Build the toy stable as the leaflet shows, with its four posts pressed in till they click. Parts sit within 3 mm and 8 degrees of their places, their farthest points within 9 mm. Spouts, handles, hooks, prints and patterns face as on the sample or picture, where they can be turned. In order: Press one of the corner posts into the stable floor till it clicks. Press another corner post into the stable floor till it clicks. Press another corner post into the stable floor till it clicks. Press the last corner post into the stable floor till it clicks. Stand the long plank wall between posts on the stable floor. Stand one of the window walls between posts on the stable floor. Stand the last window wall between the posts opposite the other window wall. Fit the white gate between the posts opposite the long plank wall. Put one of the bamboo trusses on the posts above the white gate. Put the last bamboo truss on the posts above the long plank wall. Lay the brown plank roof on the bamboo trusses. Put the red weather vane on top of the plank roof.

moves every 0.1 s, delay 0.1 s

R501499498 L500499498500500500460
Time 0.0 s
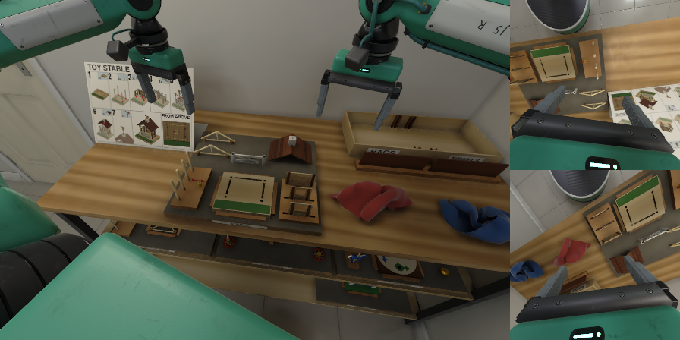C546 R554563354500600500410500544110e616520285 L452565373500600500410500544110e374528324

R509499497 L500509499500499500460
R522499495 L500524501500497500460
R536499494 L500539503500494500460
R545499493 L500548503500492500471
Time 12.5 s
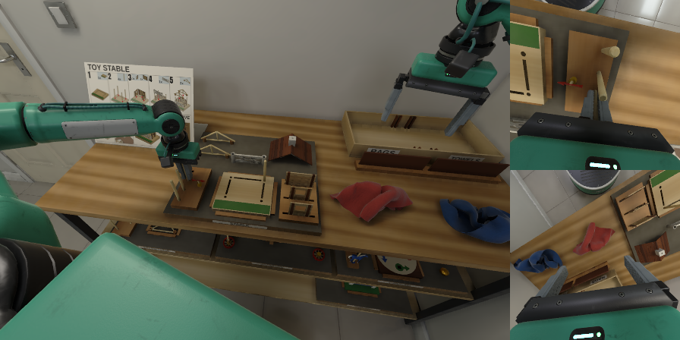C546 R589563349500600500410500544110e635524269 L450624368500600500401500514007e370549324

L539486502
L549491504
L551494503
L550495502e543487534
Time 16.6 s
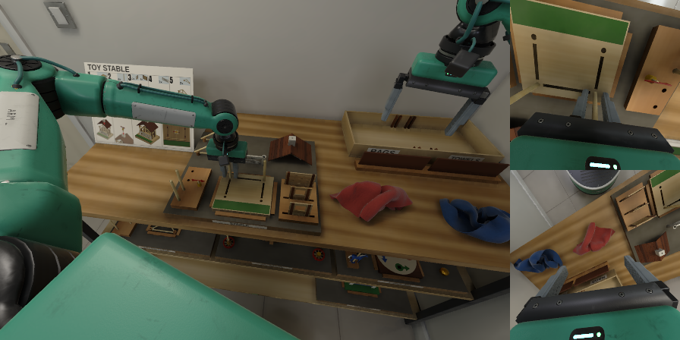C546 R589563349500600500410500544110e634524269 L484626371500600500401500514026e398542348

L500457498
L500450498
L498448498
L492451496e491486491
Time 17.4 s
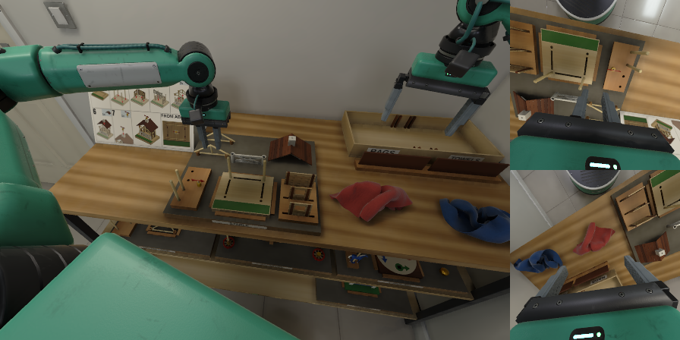C546 R589563349500600500410500544110e635524269 L469591366501600500401501515026e380536334

L452493481
L455499482
L467518487
L480537492
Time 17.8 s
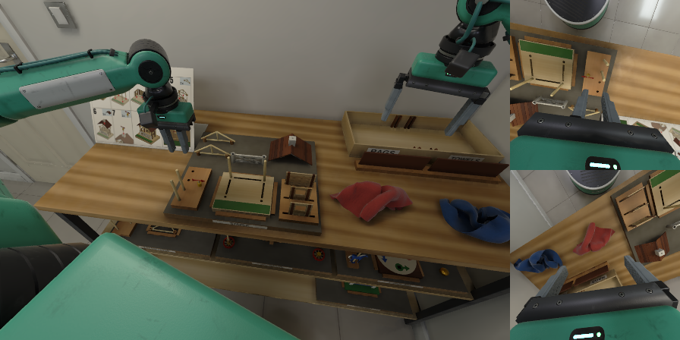C546 R589563349500600500410500544110e635524269 L452591360501600501401501515026e369544322

L491548496
L498550498
L500550498
L500546498
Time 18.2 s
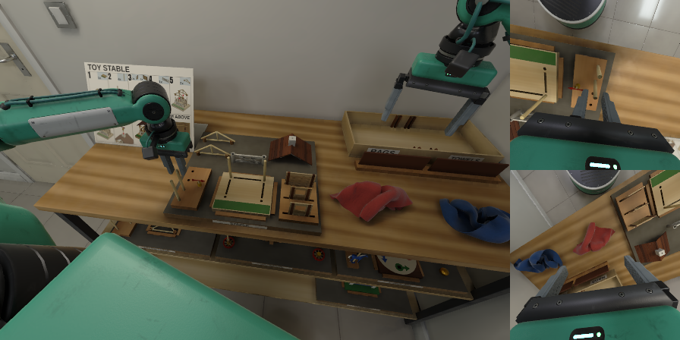C546 R589563349500600500410500544110e635524269 L448615359500600500401500515026e365551317

L500536498
L500524498
L501512499
L501503499
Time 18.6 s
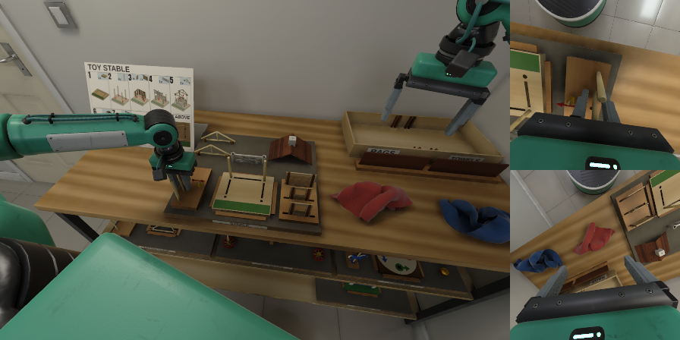C546 R589563349500600500410500544110e635524269 L448627359500600500401500514026e366552319

hold
L500499499
L500499499
hold
L500499499500500500474
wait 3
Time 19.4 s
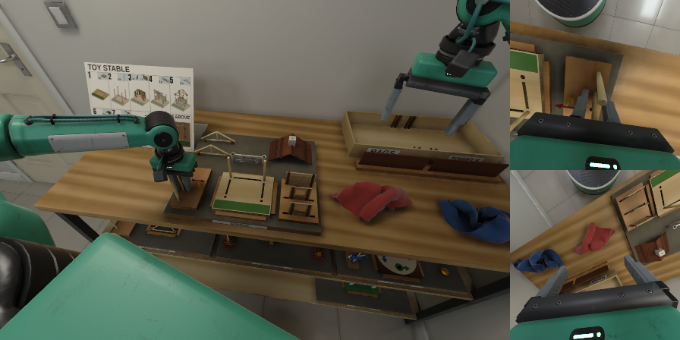C546 R589563349500600500410500544110e635524269 L448627359500600500401500515026e366552319

hold
hold
hold
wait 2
L500488498
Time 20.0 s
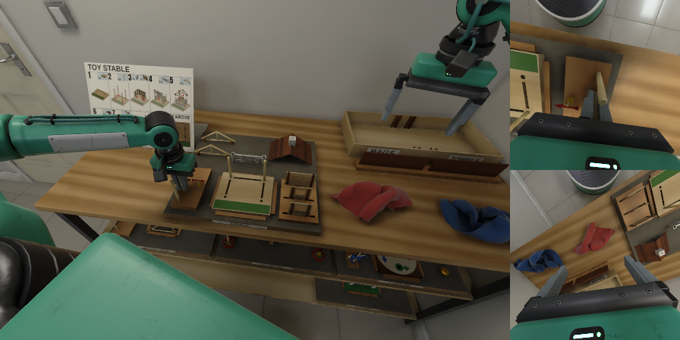C546 R589563349500600500410500544110e635524269 L448627359500600500401501514007e366552319

L502476498
L512467497
L523465495
L536474493e523482529
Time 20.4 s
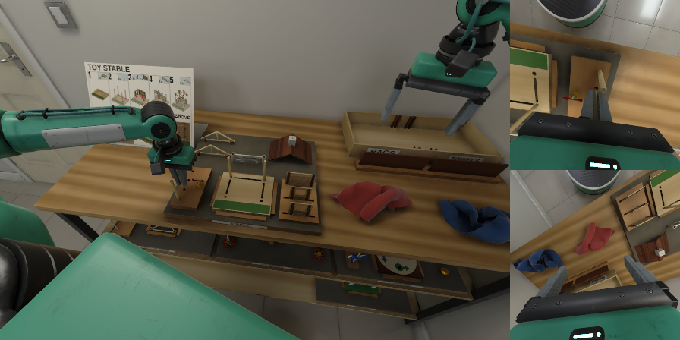C546 R589563349500600500410500544110e635524269 L450619358501600500401501514007e366551319

L545485491
L549494490
L550500489
L550502489
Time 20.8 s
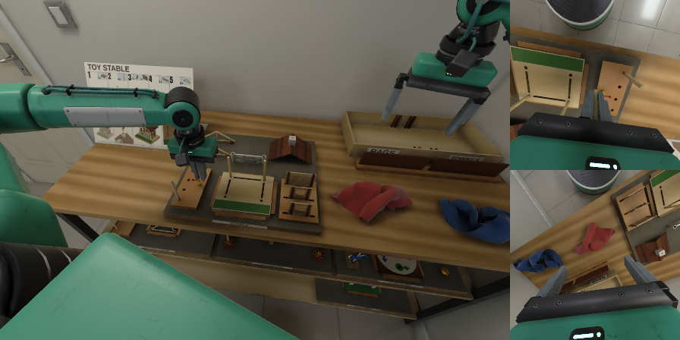C546 R589563349500600500410500544110e634524269 L471611354500600500401500514007e383542337

L550502489e550487535
L550503489e552489532
L549504490e552492528
L547508490e551496524
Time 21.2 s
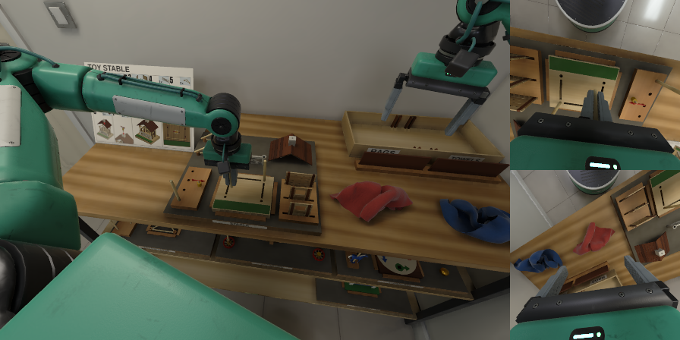C546 R589563349500600500410500544110e635524269 L490613351500600500401500514007e399538348

L542513491
L529517493
L514517496
L504512498
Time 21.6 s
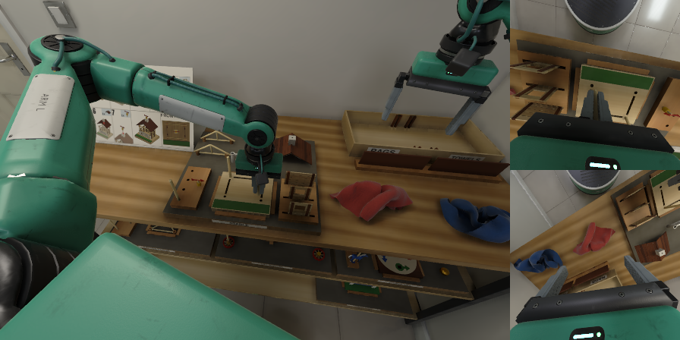C546 R589562349500600500410500544110e634524269 L507618347500600500401500515007e417537357

L500506499
L499502499
hold
L500500499
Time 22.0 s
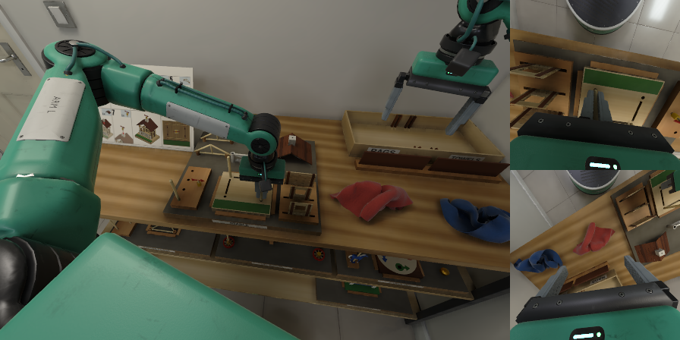C546 R589562349500600500410500544110e634524269 L508622347500600500401500514007e419539357

hold
hold
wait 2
L500499500
L500500500
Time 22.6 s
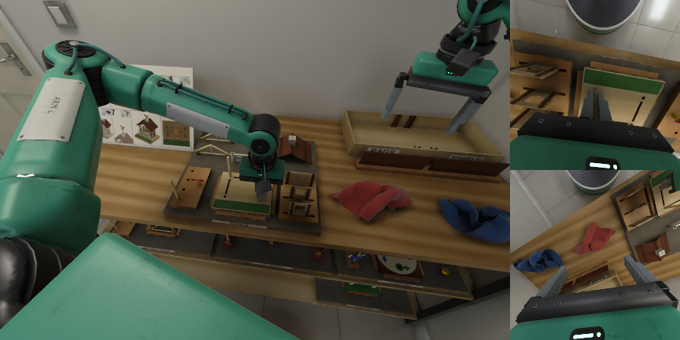C546 R589562349500600500410500544110e634524269 L508622347500600500401500514007e419539357

L500502500
L499503499
L500504499
L500506498
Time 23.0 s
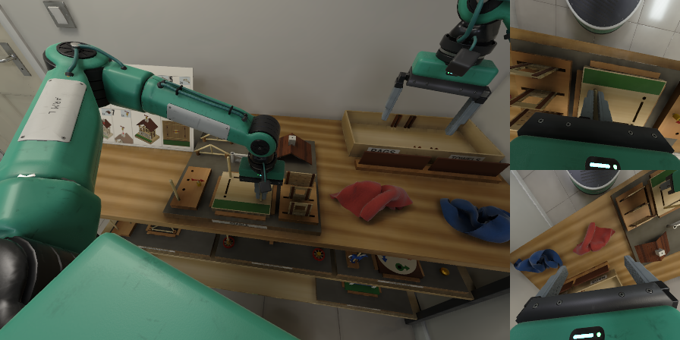C546 R589562349500600500410500544110e634524269 L508623347500600500401500514007e419540358

L500510499
L500513499
L500510499
L500511499
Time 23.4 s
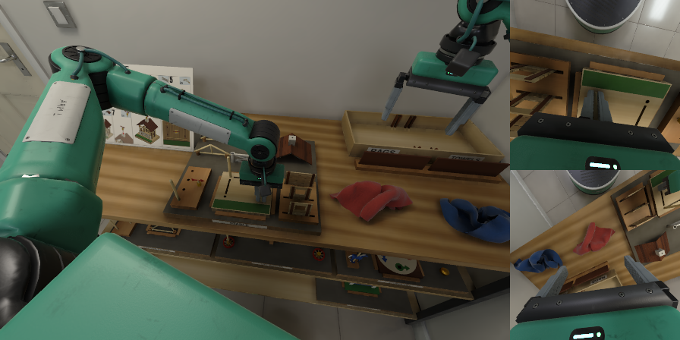C546 R589562349500600500410500544110e634524270 L508626347500600500401500515007e420542358

L500512499
L500511499
L500506499
L500502499
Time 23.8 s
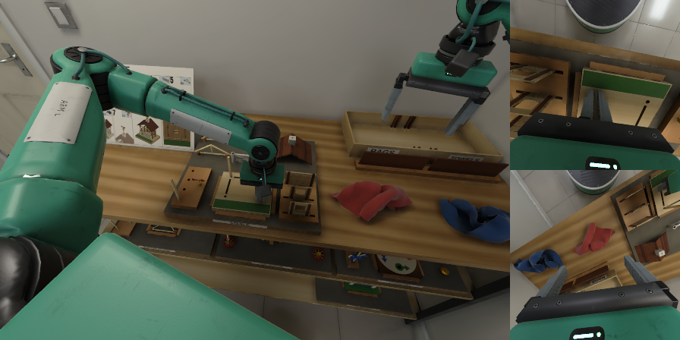C546 R589562349500600500410500544110e634524270 L508626348500600500401500515007e420542359

L500501499500500500500e502499501
Le502497501
hold
hold
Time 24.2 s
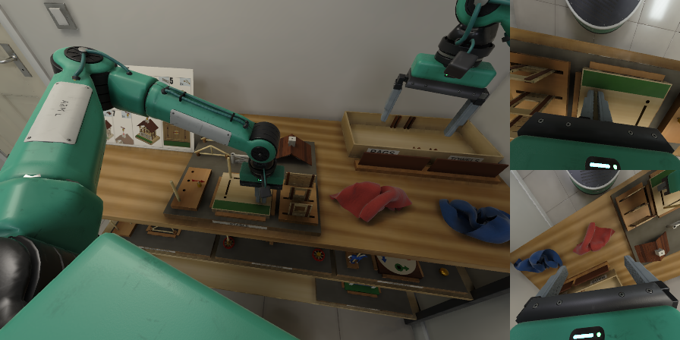C546 R589563349500600500410500544110e635524270 L508627347500600500401500515007e421542358

L500499499
hold
hold
hold
L500499499500500500519
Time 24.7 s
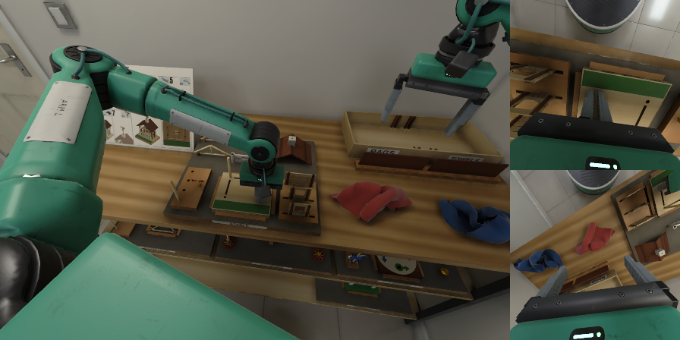C546 R589563349500600500410500544110e634524269 L508627347500600500401500515007e420542358

hold
hold
hold
hold
L500488499
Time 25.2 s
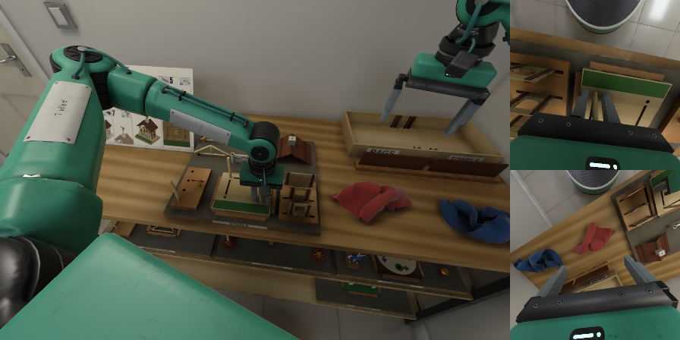C546 R589563349500600500410500544110e634524269 L508627347500600500401500515026e420542358

L500473499
L500459499
L500450499e494477494
L499447499e494475493
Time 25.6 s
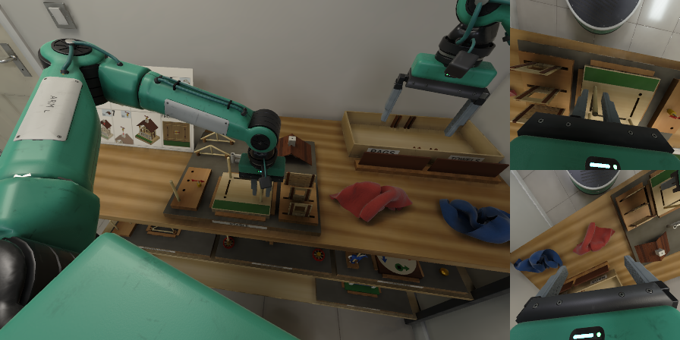C546 R589563349500600500410500544110e634524269 L508614347500600500401500515026e417535356

L497447499e492477492
L483456500
L466469500
L452482500
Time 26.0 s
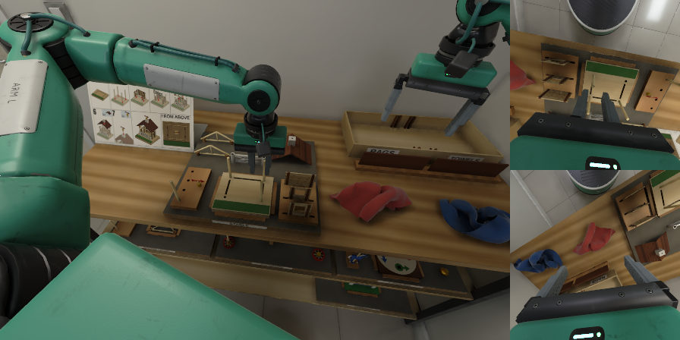C546 R589563349500600500410500544110e634524269 L505595347500600500401500515026e412528353

L448491500
L447496500e450514471
L447497500e451515467
L447496499
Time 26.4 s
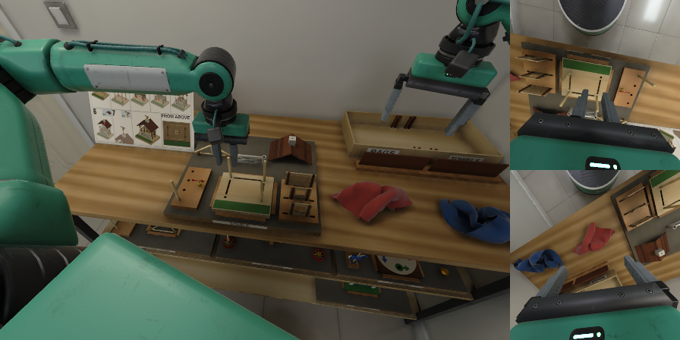C546 R589563349500600500410500544110e635524269 L483590348501600500401501515026e390532341

L447496499
L446498500
L447502500
L458516500
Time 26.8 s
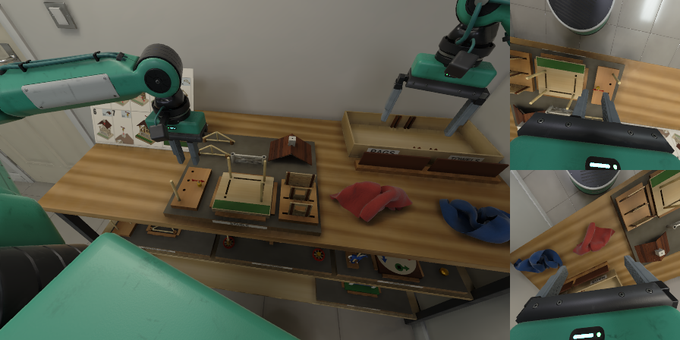C546 R589563349500600500410500544110e635524269 L457589348501600500401501515026e366547319

L473534500
L487547500
L496551499
L500551498
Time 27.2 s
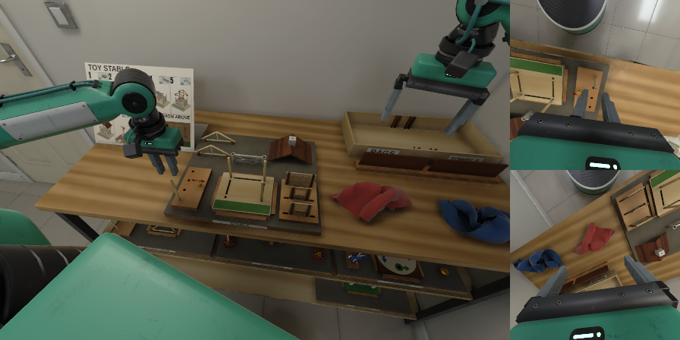C546 R589563349500600500410500544110e635524270 L447602349500600500401500515026e362552312

L500549498
L500540498
L500529498
L500515499
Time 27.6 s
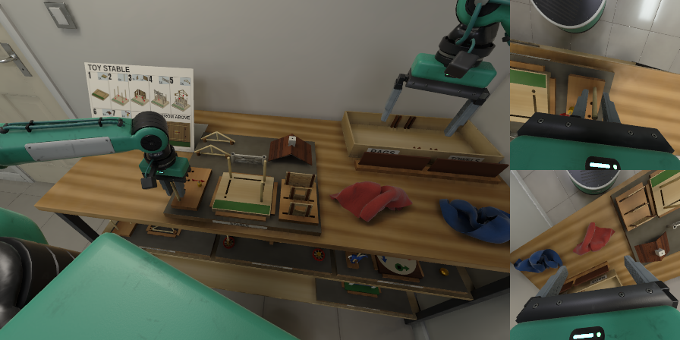C546 R589563349500600500410500544110e635524269 L447623349500600500401500515026e362554312

L501505499
hold
hold
hold
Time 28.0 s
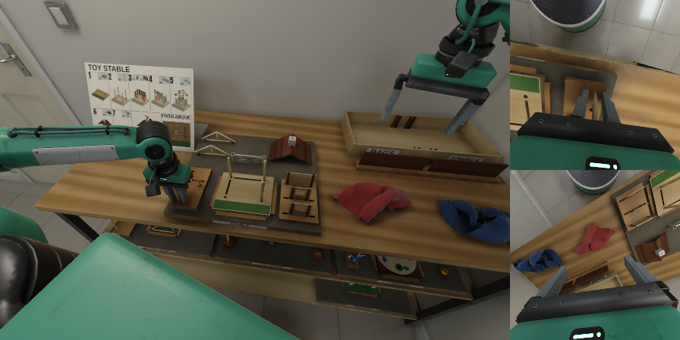C546 R589563349500600500410500544110e635524269 L447627349500600500401500515026e362554313

hold
L500499499500500500474
hold
hold
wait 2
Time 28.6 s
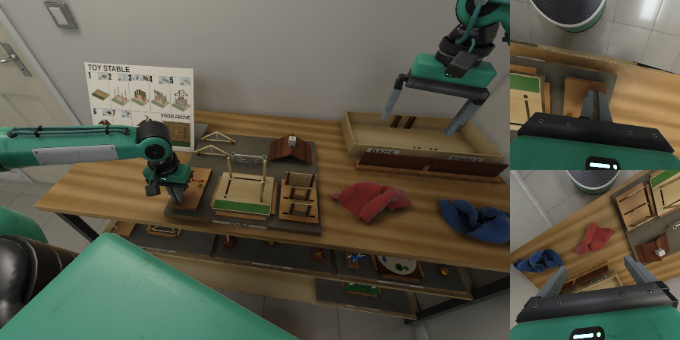C546 R589563349500600500410500544110e635524269 L447628349500600500401500515007e362554313

hold
L500488499
L504477499
L521478500
Re499501502 L539486502e528481541
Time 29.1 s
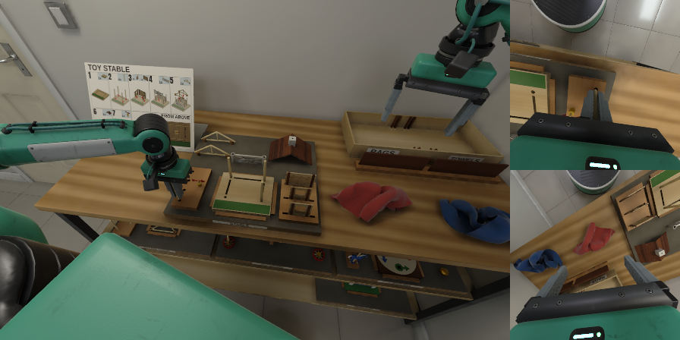C546 R589563349500600500410500544110e635524270 L449622349500600500401500514007e362554313

L549492503
L551493504
L550496501
L546498501
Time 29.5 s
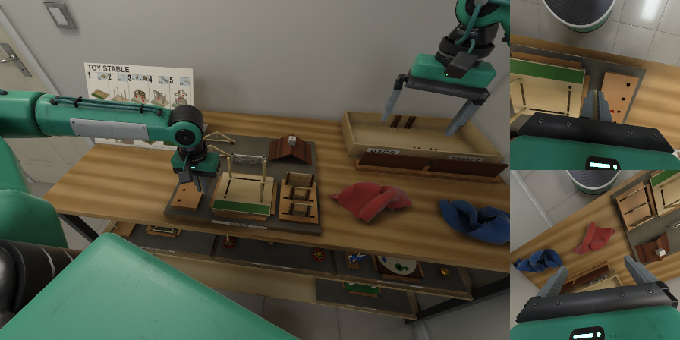C546 R589563349500600500410500544110e635524269 L472618350499600500401500515007e382544336

L531505501
L517512500
L506510499e510500507
L501505499
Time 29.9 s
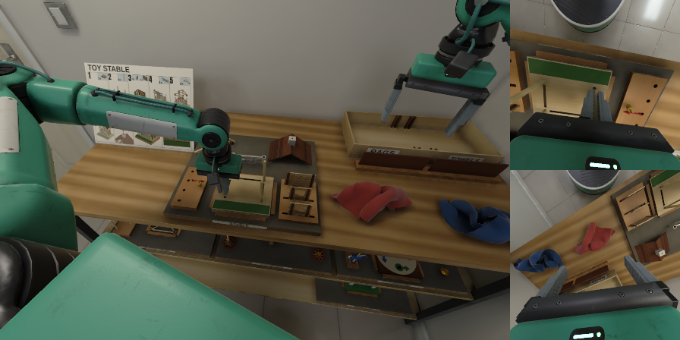C546 R589563349500600500410500544110e634524269 L481622351500600499401500515007e390543343

hold
L500501498
L500500499
hold
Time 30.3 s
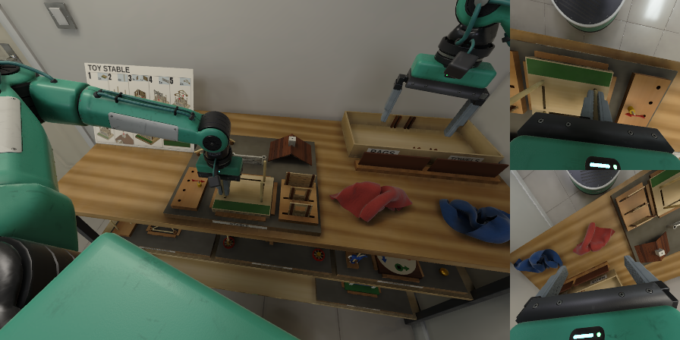C546 R589563349500600500410500544110e635524269 L481623351500600500401500515007e391543344

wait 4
L500500500
L500501500
L500502499
L501504498
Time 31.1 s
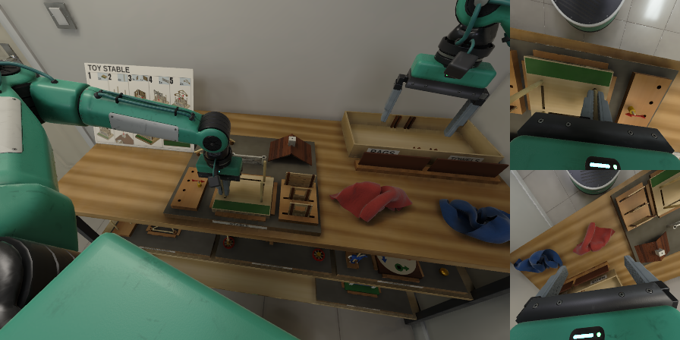C546 R589563349500600500410500544110e635524269 L481624351500600500401500515007e391543344

L501506499
L500509499
L500511499
L500510499
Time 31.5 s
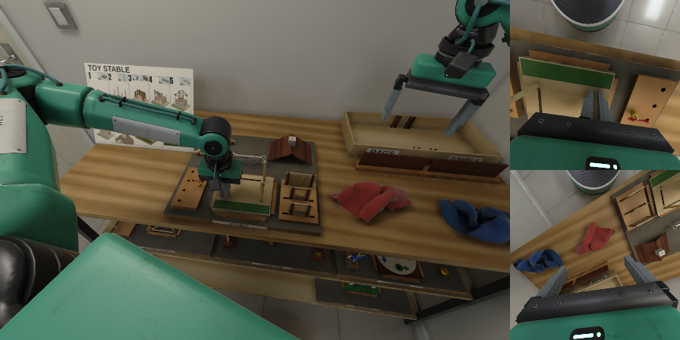C546 R589563349500600500410500544110e635524269 L481627351500600500401500515007e392545345

L500511499
hold
hold
L499506499
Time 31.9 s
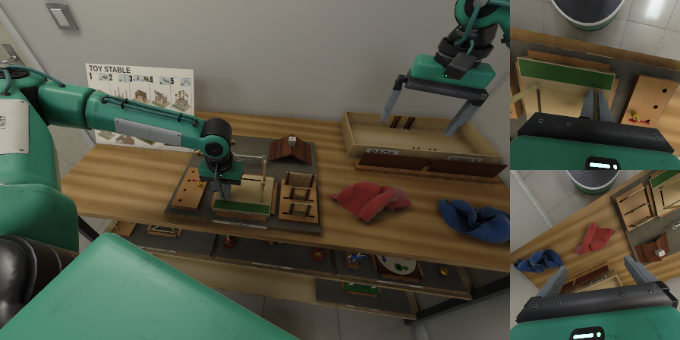C546 R589563349500600500410500544110e635525270 L481628352500600500401500515007e392545346

L499501499500500500500
L499500499
hold
hold
